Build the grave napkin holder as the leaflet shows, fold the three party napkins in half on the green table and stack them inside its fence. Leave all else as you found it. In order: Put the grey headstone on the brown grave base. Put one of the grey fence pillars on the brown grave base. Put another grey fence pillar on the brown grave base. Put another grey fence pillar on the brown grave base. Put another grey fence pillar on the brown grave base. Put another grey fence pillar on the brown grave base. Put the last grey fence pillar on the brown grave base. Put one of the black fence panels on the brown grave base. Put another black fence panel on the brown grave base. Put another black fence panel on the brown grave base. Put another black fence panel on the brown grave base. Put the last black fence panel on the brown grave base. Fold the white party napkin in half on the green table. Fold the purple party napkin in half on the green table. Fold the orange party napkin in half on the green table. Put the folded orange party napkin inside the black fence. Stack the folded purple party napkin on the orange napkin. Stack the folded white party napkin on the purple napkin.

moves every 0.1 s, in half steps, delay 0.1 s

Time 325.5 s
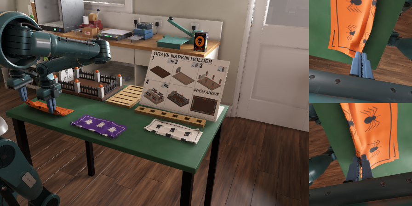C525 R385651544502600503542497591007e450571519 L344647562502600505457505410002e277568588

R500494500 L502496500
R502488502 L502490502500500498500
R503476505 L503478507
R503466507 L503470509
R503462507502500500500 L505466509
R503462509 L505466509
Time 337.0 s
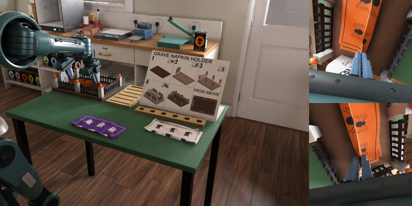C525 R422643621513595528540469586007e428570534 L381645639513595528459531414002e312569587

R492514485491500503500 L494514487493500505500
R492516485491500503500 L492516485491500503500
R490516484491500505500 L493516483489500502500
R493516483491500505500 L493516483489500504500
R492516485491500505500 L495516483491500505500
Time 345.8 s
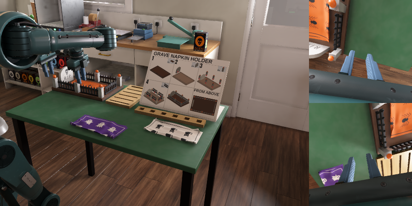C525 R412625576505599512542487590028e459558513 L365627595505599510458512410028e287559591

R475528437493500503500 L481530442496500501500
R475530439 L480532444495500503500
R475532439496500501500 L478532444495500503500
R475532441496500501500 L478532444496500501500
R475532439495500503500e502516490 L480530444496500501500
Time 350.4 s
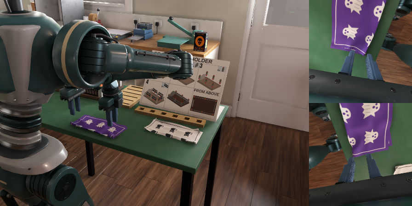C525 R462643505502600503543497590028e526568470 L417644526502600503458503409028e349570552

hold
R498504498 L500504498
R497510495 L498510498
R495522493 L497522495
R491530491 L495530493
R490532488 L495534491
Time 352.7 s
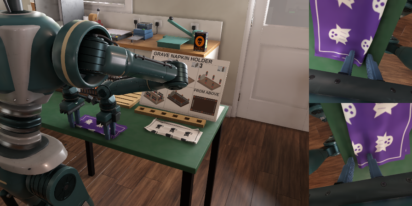C525 R460658503502600504543496590031e523577470 L416659523502600503458503409028e350578550

R502502511
R502502511 L501504506502500500500
R503502509 L503504507
hold
R501502504
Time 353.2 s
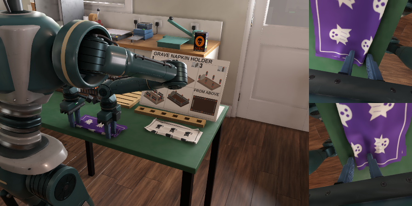C525 R460658504502600504543496590031e522577471 L416659524501600503457503410028e350578550

L501504506
hold
hold
R502504502500500500495 L501504506500500500496
R503504505498500500490 L503504509500500500492
hold
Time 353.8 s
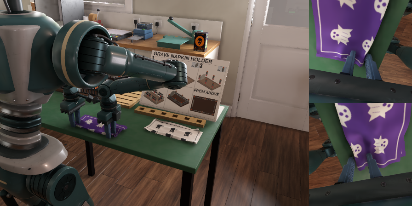C525 R460658505502600504543496590021e522577471 L417659525501600503457503410021e350578550

R500506498500500500496 L500504502500500500496
R502506500 L501506504
R502506500498500502495 L501506506500500500496
R504506503 L503504509
R503506505498500500496 L501506508500500500496
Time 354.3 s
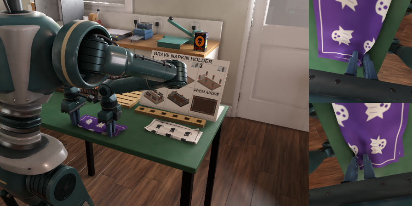C525 R461658506501600503543496590014e522577471 L417659525502600503457503410014e350578550

R505506505500500500500 L503506507
R505506505500500500497 L501506504500498500497
R505506507 L501506506
R507506507 L501506506500500500504
R507506507 L503506507500500500495
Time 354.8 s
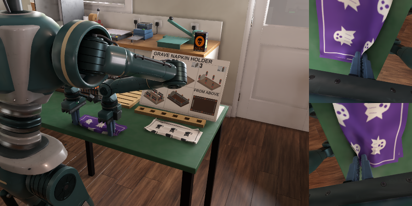C525 R461658506501600503542497591007e522576471 L417659526502600503457503410005e350578550

R507506507 L503506507
hold
R505506507
hold
hold
R505506505
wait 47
R505504505 L503504507
R505502505 L503502507
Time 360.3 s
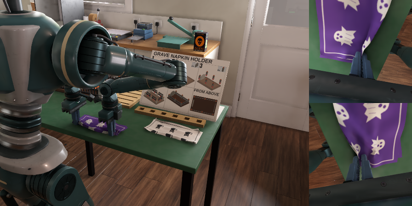C525 R461658507501600503542497590007e522576472 L417659526501600503458503410002e351578550

R505500505 L501498506
R504496503 L501496504
R502494502 L502492502
R502492500500500500495 L500490500
R502488500 L500488502
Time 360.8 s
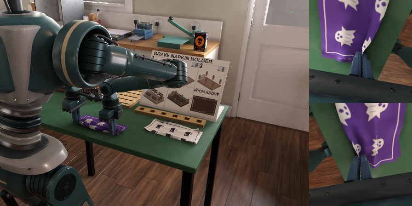C525 R462657507502600503543497590005e523576472 L418658527502600503458504410002e350577550

R500484502 L500486502
R500480502e503484505 L502480502
R501478504 L502478502
R502486502 L502486502
hold
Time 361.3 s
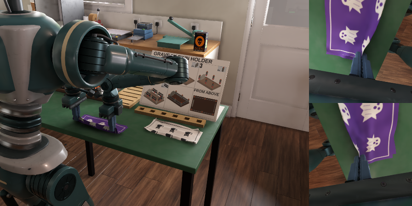C525 R462652508502600503543497590002e523572472 L418653527502600503458504409002e350575551

L500500500
hold
R500500500 L500500500
R500494502 L500494500
R502486502 L502486502
R501474504 L503472505e503480507
R503462507 L503462507
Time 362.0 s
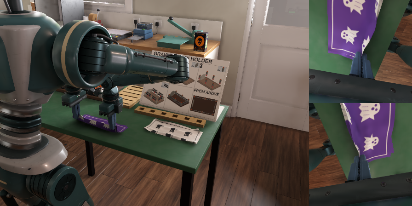C525 R462649508501600503542497590002e524571472 L418651528502600503458503409002e350573552

R503456509502500500500 L503458507
R503456509 L505456507
R504456511 L505456509
R506456515 L506458511502500500500
R508458515500500498500 L508458515
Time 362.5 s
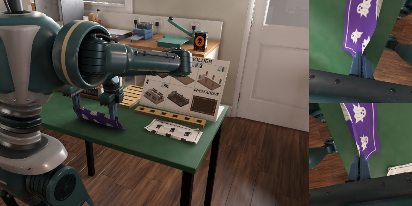C525 R463637511501600504542496591002e526565472 L419639530502600503458504410002e349567553

R509460518 L509460518
R509462520 L509460520
R509460522502502500500 L509460520500500498500
R509462520e502474502 L509462520
R511462522502500498500e501470504 L511462522502500500500
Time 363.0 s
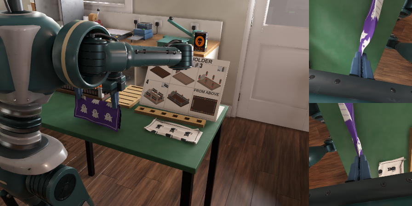C525 R465626516502600505543495590002e526559473 L422628535502600504458505410002e349561554

R512464524 L513464522502500500500
R512464526502500498500 L512464524502500498500e504476503
R514464527 L512466526504500499500e504474503
R514466528504500499500 L512466528504500499500
R515468531504500499500 L513468530504500499500
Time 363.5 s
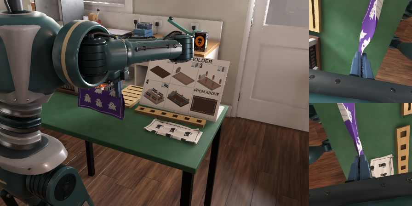C525 R469616522503600507543493590002e526552473 L425618542503600507457507410002e350555555

R515470531505500497500 L515468531505500497500
R515470531505500497500 L515470531
R513470530504500499500 L514470528504500499500
R511478522 L511476522
R508486513502500498500 L508486513502500498500
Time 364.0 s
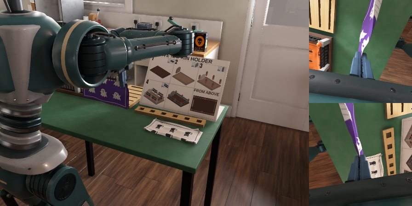C525 R472608530505599510542489590002e526549474 L429610550504599510458511410002e352551555

R503494507
hold
hold
R500500500
hold
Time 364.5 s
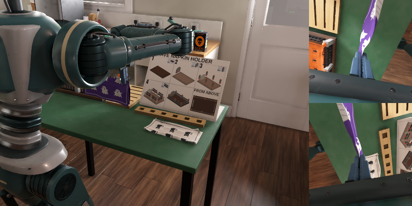C525 R473607531505599511542488590002e525549475 L429609551505599511458512410002e352551555

hold
hold
hold
hold
hold
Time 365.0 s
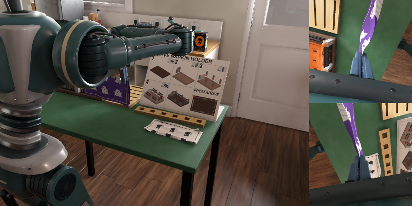C525 R473607531505599511542488590002e525549475 L429609551505599511458512410002e352551555

hold
hold
hold
B500502500
B500506500
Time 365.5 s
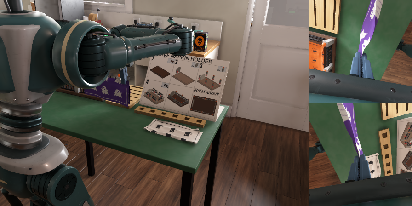C525 R473607532505599511542488590002e525549475 L429609551505599511458512410002e352551555

B501511500
B502516500
B502520500
B502523500
B502526500
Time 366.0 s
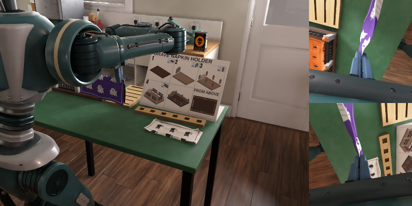C525 R465607536505599511542488590002e518549479 L422609555505599511458512410002e344551560

B502529500
B502532500
B503535500
B503537500
B503537500
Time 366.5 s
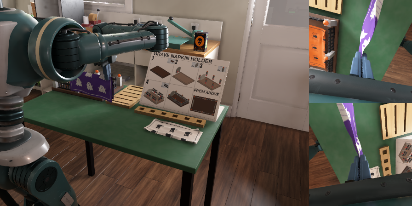C525 R449607545505599511542488590002e502549488 L406609564505599511458512410002e329551569

B503538499
B503538499
B503538500
B503536500
B503535500
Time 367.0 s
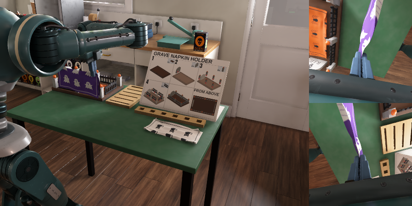C525 R432607555505599511542488590002e484549498 L388609574505599511458512410002e311551579

B503533500
B502531500
B502528500
B502525500
B502521500
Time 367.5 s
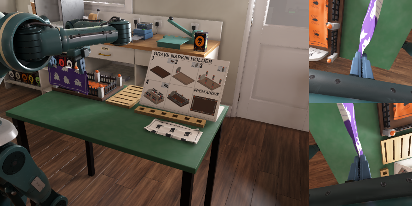C525 R418607563505599511542488590002e470549506 L374609582505599511458512410002e297551587

B501517500
B501513500
B501508500
B500504500
hold
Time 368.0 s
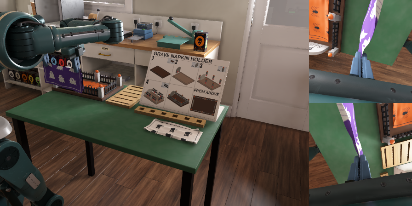C525 R412607566505599511542488590002e465549509 L369609586505599511458512410002e291551590

hold
hold
hold
hold
hold
R499498504 L500498502
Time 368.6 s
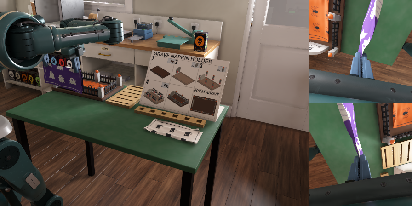C525 R412607566505599511542488590002e465549509 L369609585505599511458512410002e291551590

R497494508502500498500 L497494508502500498500
R496488514 L494488515
R493484519504500499500 L493484519504500499500
R492480527507500497500 L492480527507500497500
R490476535509500495500 L488474535509500495500
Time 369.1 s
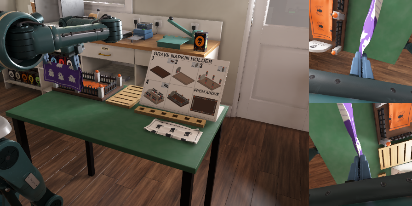C525 R411604570507599514542484589002e463547512 L367606590507599514458516411002e289550589

R488470541509500495500 L488470541509500495500
R491470545511500496500 L489470545511500496500
R496474548511500496500 L495474548511500496500
R504480553511500496500 L502480551511500496500
R512488554513500494500 L512486554513500494500
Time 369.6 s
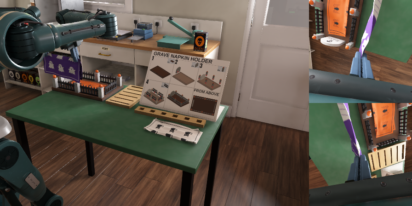C525 R409597583511597523542475587002e457544518 L366599602511597523459525413002e284547589

R518494553515498492500 L518492555515500492500
R524498554515498492500 L522498554515500492500
R526500553515500492500e491494509 L524500552515500494500
R526502553515500494500 L526502553513500494500
R526500553513500494500 L524500550513500494500e514500502
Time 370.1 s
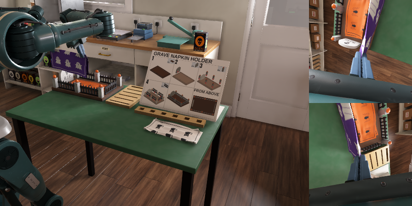C525 R415596597517592536539461583002e455543520 L371598617516592535460539417002e287548589

R524502550513500494500 L524500552513500492500e514500502
R524502550513500492500 L524500552515500492500e518500501
R526504551515500492500 L524504550515500494500
R526502553515500494500 L524502552513500494500
R524502550513500494500 L524502552513500494500
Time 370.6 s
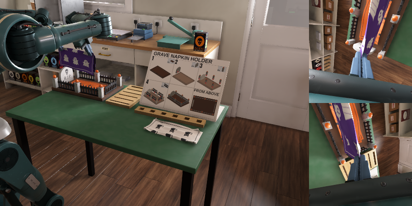C525 R422596611522586547536448578002e452546523 L378598631522586546463551422002e292549590

R523510548511500494500e483506516 L522508550511500494500
R524512550511500494500e481508517 L525512548511500494500
R524512550511500496500e481512515 L524512550511500494500
R523516548511500496500e479516517 L523516548511500496500
R523516546513500494500 L521516548513498496500
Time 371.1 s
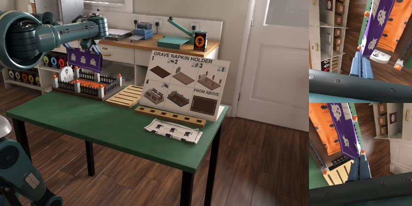C525 R428600625526580555534440572002e446549527 L384601644526580555466560428002e299551590

R520524542511500494500 L520524542511500496500
R516534537509500495500 L516534537509500495500
R514542528 L514542528
R509546520 L509548520
R506546511 L506546513
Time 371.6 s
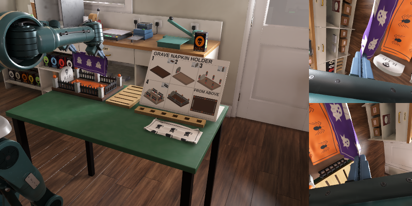C525 R432609634528575559532434568002e440556531 L389611653528575559468566432002e306558589

R503544507 L503544509
R503538505 L503538505
R501530504 L501528504
R502518502 L502518502
R502510502 L500512502
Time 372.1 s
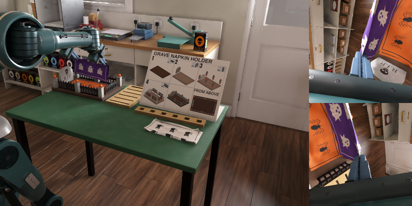C525 R433618635528575559532434568002e437562532 L389620655528575559468566432002e308563588

hold
R500502500
hold
hold
hold
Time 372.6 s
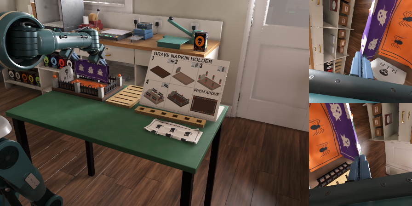C525 R433619636528575559532434568002e437562532 L389621655528575559468566432002e309563588

hold
hold
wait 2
R500502500
R500506500 L502508500
R500512502 L502516500
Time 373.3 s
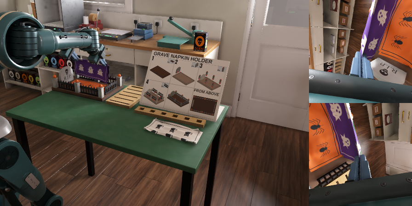C525 R433619636528575559532434568002e437562532 L389621655528575559468566432002e309563588

R502514502 L500520498
R500516500 L500518498
R499516496 L499518496
R497516493 L497516493
R497514491498500502500 L495516491498500500500
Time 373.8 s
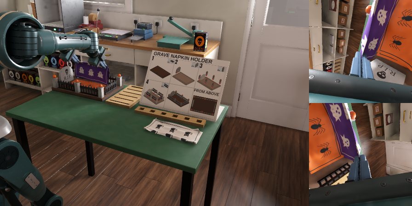C525 R433623635528575559532434568002e436565532 L389626654528575559468566432002e309566588

R495516491 L495516491
R497518493 L496516489496500501500
R499518496498500500500 L494516487495500503500
R498516498 L494516487495500503500
R496516497498500502500 L492516487495500503500
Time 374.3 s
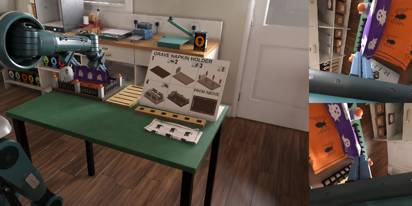C525 R432628634527577558533436569002e436567531 L388630651527578557467563430002e308567588

R497518491495500503500 L492518485493500503500
R494520487491500505500e498500502 L493520483489500504500
R493522483489500504500 L493520481487500504500
R490520484489500504500 L491520480489500504500e504498503
R493520483489500506500 L491518482489500506500
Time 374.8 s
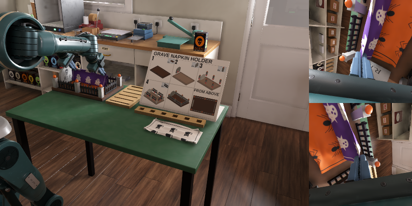C525 R431633631525581553535442574002e435568532 L386635647524583550465556425002e307568587

R493520483489500506500 L493518483489500506500
R493520481487500506500 L493518483487500506500
R491520480485500506500 L491520482485500508500
R491520480485500508500 L491520482485500508500
R491520480485500508500 L491520480485500508500
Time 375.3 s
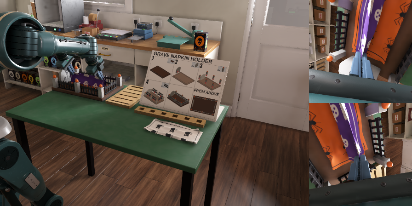C525 R429638626520588542538453580002e434570532 L383640642519590540462544419002e309569587

R489518480485500508500 L491518480485500508500
R491516482485500506500 L492516485485500506500
R494510489489500504500 L495510491
R499504496 L499504496498500502500
hold
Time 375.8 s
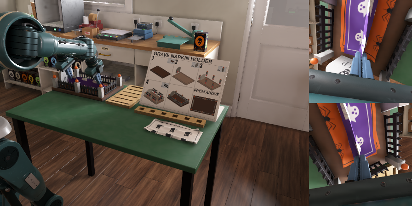C525 R426642622515594532540465585002e431571533 L382644638514594530460533415002e311570586

hold
hold
hold
R498502498 L498502498498500500500
R497504493498500502500 L497504493496500501500
R494510489493500505500 L492510487491500505500
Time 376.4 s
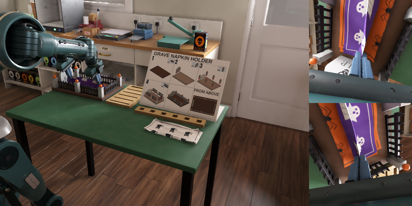C525 R426643621515594531540466585002e431571532 L381644637514595529460532414002e311571586

R490514484489500506500 L491516480487500506500
R489516480487500506500 L489518478485500506500
R489516480487500506500 L489518478487500506500
R494512485491500505500 L492512485489500506500
R496508489493500503500 L495508491493500505500
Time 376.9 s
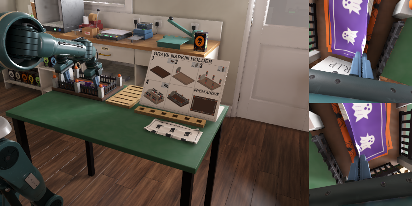C525 R424647616509597522541476588002e429573533 L379649632508598517458519411002e313572586

L499504496
hold
hold
hold
R500500500500500500512 L500498500498500500512
hold
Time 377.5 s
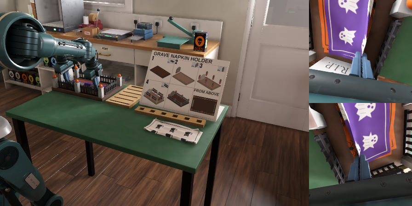C525 R424647616509598520541478588006e429573533 L379649632508598516458518411003e313573585

L500500500500500500500
hold
hold
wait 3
R500494500 L500494500
R500488500 L500488500
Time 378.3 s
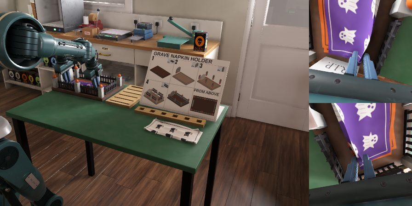C525 R424647616509598520541478588014e429573533 L379649632507598516458518411014e313572585

R500476498498502500500 L500476500
R498466498 L500466500
R498462498498500502500 L500460500
R499462496498500502500 L500462498
R497462493e516474499 L500462498e489474508
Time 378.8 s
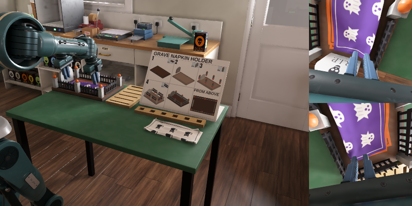C525 R423638615509598518542480588014e433569532 L379640632508598516458518411014e310568587

R497462493498500500500 L498462498
R497462493 L498462500
R495464493498500502500 L500464498
R497464493 L500462498
R497464493 L500464498
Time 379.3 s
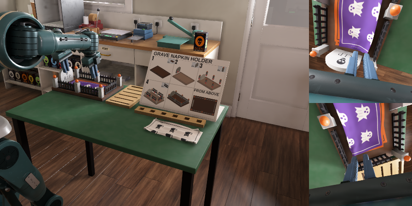C525 R423628613508598517542481589014e437563532 L378630631508598516458518411014e308563588

R497472495 L500474500
R498484498 L500484500
L500492500
R500498500
hold
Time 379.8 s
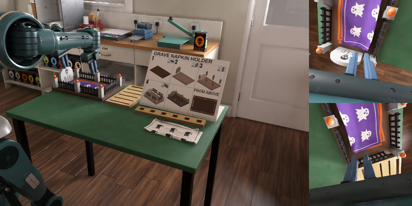C525 R422624612508598517542481589014e439561531 L378625631507598516458518411014e308561589

hold
R498500489498500502514 L498502489500500500514
R496500477 L496502477
R491500456498500502500 L488500458
R485500439496500501500e547492471 L485500441498500502500
R483500430493500503500 L484502433495500503500e469492503
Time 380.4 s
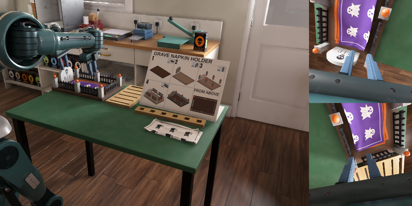C525 R421624606507599515542483589028e446561527 L377626625507598516458518411028e302561589

R483500430 L485502431
R485504429495500503500 L484504433496500501500
R485506431493500503500 L484508433494502501500
R486518433493500503500 L486520435493502503500
R490530438493500503500e525510472 L489530442493500503500
